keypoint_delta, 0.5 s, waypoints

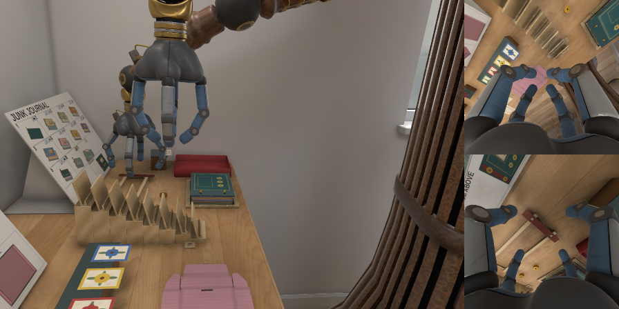R -304 378 1021, 0 100 0, 100 0 7, 132, tips 0 -76 179, 75 0 179, 0 75 179, -75 0 179. L -115 165 624, 0 100 0, -12 0 99, 36, tips 0 28 178, 27 0 179, 0 -28 178, -28 0 179. Base. Camera 434, 2 30 95, 100 -6 0

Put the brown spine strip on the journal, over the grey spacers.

R502534500498499503498501501t500499500i500500500m500500500r500500500 L500500500499500505500500496t500500500i500500500m500500500r500500500
